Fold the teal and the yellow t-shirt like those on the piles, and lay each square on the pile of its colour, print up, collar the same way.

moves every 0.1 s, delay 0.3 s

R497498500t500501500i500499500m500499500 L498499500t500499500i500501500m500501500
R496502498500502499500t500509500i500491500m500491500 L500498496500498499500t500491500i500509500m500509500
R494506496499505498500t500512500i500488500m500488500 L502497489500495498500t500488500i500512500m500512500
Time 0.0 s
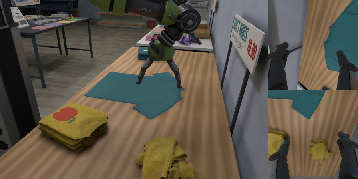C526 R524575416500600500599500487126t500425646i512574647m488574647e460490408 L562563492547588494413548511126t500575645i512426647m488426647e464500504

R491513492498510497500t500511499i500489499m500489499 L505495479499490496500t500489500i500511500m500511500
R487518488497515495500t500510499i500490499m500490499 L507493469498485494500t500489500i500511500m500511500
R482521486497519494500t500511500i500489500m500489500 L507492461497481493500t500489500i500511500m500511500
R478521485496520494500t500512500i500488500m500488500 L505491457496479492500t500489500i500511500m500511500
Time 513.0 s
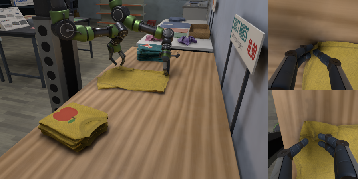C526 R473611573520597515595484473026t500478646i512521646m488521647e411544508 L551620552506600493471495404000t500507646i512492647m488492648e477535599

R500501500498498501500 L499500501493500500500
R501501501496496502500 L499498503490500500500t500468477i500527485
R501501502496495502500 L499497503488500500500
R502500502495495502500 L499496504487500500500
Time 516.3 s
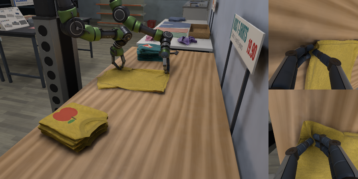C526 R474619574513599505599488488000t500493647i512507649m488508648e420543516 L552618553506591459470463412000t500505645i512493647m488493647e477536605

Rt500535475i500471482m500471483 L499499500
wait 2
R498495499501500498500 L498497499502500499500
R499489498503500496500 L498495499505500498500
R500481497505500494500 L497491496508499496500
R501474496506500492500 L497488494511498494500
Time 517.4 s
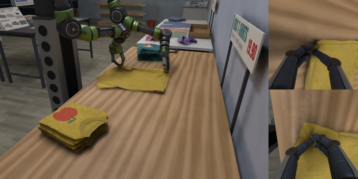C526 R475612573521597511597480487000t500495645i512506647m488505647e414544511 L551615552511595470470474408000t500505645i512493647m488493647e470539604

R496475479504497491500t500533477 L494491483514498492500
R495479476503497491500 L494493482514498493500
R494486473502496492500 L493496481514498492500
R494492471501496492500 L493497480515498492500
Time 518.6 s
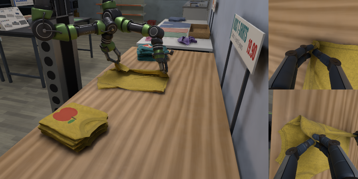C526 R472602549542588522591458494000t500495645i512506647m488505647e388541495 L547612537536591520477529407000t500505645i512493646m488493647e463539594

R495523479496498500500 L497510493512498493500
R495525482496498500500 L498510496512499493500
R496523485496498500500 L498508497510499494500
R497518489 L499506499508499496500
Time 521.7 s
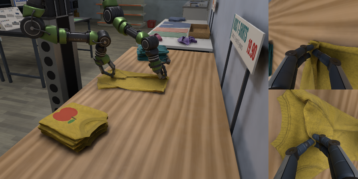C526 R464617535541589519591459498000t500495645i512506647m488505647e379539495 L545618533547577543486555418000t500505645i512493646m488493647e466536583

hold
R497499500t500532477i500472483m500473484 L499499499t500469478i500526485m500526485
R496498500t500522485i500482489m500483490 L498499497t500480486i500516491m500517490
R495497501t500499496i500502497m500503497 L498498496t500502497i500497498m500498498
R495496501t500482500i500516499m500517500 L497497495t500519500i500483500m500484500
R494494501t500479501i500519500m500520501 L498495495t500522501i500480501m500481501
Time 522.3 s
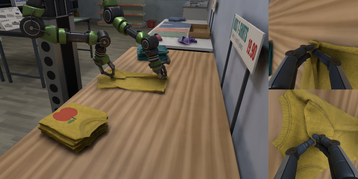C526 R464617535541589520591459498000t500495645i512506647m488505647e378539495 L545618533547577543486555418000t500505645i512493646m488493647e466535583

R494493501t500481502i500517501m500518501 L498494495t500519502m500483501
R494491501t500492501i500507501m500508501 L498492495t500508501i500493501m500493501
R495489501t500499500m500502500 L497491495t500501500i500499500m500498500
R497483500500503500500 L497487495497500501500t500499500
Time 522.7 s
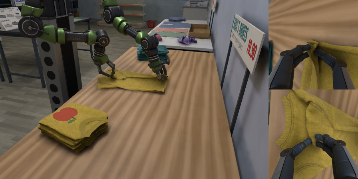C526 R462615534541589520591459498025t500478645i512520646m488520646e377538494 L545617531547577543486555418027t500523645i512478646m488479647e466535582

R500477500502506499500m500499500 L498483495494501502500
R504471499504510499500 L498477496489502504500
R507468498506514500500 L498473497486503505500
R510471494507517502500 L497473501485503505500
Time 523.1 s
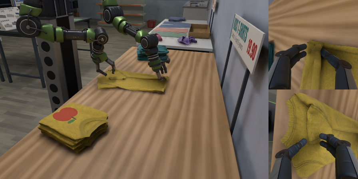C526 R461611534541589519591459497033t500474645i512525647m488525647e375537493 L544614529546578542485554417035t500526645i512475646m488475647e465536583

R511476491508518503500 L496475504485503505500
R512481487509518503500 L495478509486502505500
R513484484509518503500 L493480512487502505500
R513487482509518503500 L491481515488502505500
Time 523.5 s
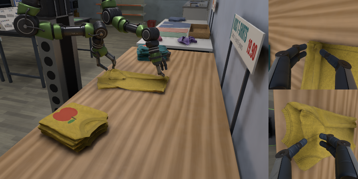C526 R464602533543588518590460480033t500475645i512524647m488524647e373537496 L544606528543586528480540410034t500526645i512475646m488475647e462539589

R513488481509518503500 L490482516489503505500
R514489480509518504500 L488484518489503506500
R514490479509518504500 L487485518489503506500
R515492478509518504500 L486486519489502506500
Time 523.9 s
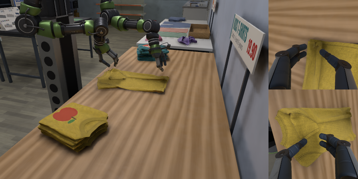C526 R468597528544588519585467458033t500475645i512524647m488524647e373537503 L541599531539591514476525406034t500526645i512475646m488475647e457541597

R515493478508518503500 L486486518490502505500
R517493477508519503500 L484487518491502505500
R517494478508518504500 L483488517491503505500
R518495478509518504500 L481489516492503505500
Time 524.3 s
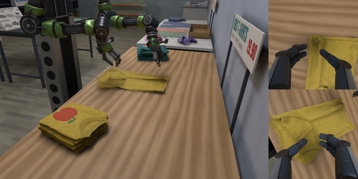C526 R473594521543588519575476439033t500475645i512524647m488524647e377539510 L537595536533594501472511405034t500526645i512475646m488475647e452543603

R519496478509518504500 L480490514492503504500
R521497478509518503500 L478491511494502504500
R522499479509518504500 L476493509495502503500
R524499480509518504500 L473495507496502503500
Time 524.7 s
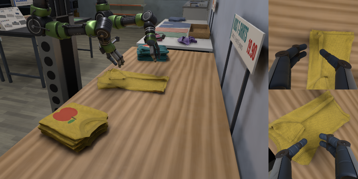C526 R479592514543588519562486423033t500475645i512524647m488524647e384541513 L532591542528596491469500405034t500526645i512475646m488475647e446544608

R526500480509518505500 L470495506496502503500
R528500480508518506500 L468496505496502503500
R530500479508518506500 L465496505496502502500
R531500479508518507500 L462497506497502502500
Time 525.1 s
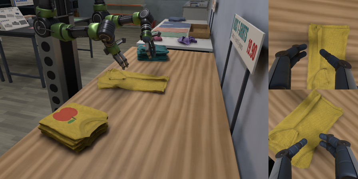C526 R487591507543588519545497411033t500475645i512524647m488524647e392542512 L524589544524596484467493406034t500526645i512475646m488475647e440544611

R533500479508517507500 L459496506497502502500
R535501480507517508500 L457497506
R537502480507517508500 L455497506498502501500
R539503480507517509500 L452498506498502501500
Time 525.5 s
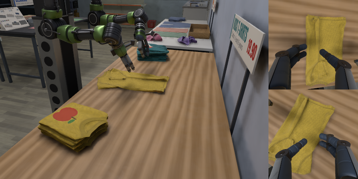C526 R497592500540590519526509404033t500475645i512524647m488524647e402544508 L512588546521596480465488407034t500526645i512475646m488475647e431543617

R539503480507517509500 L450498506
R535503483505514508500 L455499504499502501500
R528503486504511506500 L464499503
R517502492502507503500 L477499502
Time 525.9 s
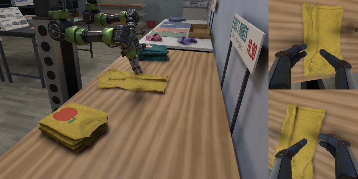C526 R509593493535592520506519402033t500475645i512524647m488524647e415544502 L498587547520595477463486408034t500526645i512475646m488475647e420541625

hold
hold
hold
R499499500500500500500
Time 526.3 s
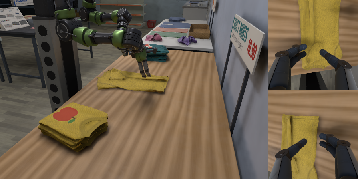C526 R518594489530593520493523403033t500475645i512524647m488524647e422543499 L487586548519595477462485409034t500526645i512475646m488475647e415539631

hold
R500500500i500499500m500499500 L497501497
R502502501500501501500t500508498i500493498m500493498 L493502491500500501500
R506506501500502502500t500503500i500496500m500497500 L486505482501500502500
R509509502500503503500t500507498i500494498m500494498 L479507474
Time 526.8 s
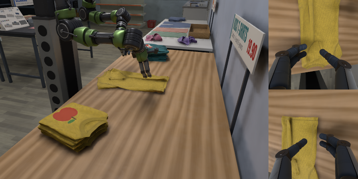C526 R518594489531593520492523403033t500475645i512524647m488524647e422543499 L486586548518595476462485409034t500526645i512475646m488475647e415539631

R511512502500503503500t500516494i500487496m500487496 L475509467501500503500
R512513502500504503500t500502500i500498500m500498500 L472511464501499503500
R511514502500504503500t500506498i500494499m500495499 L472512463501499503500
R512513502500504504500t500491504i500507503m500507503 L471514463502499503500
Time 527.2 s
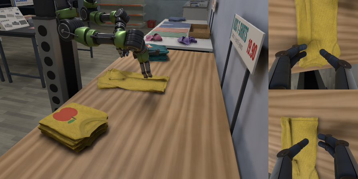C526 R520596489529594519489523403020t500481644i512518645m488518645e425542498 L482588542517596478462485409034t500526645i512475646m488475647e420539633

R512513502500504504500 L473516463502499503500
R513513502500504504500 L474519464502499504500
R513513502500504503500 L475521465502499504500
R512513502500504503500 L475523465502499503500
